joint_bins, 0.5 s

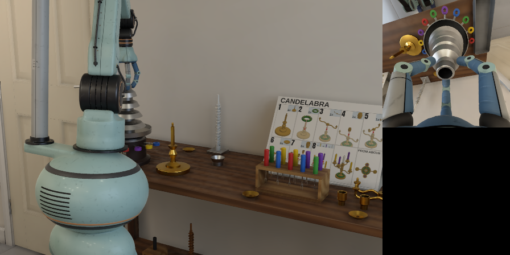R joints -30 10 106 -3 59 -15, 375 215 305, -1 0 -100, 68 73 -1, 48, tips 0 -32 146, 28 16 146, -28 16 146. Torso joints 304. Base. Camera -1218 -1047 626, 83 50 -24, 52 -85 0

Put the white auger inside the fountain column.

130 124 119 129 141 129 55 128 137 128 120 123 128 136 124 128 128 128 128 128
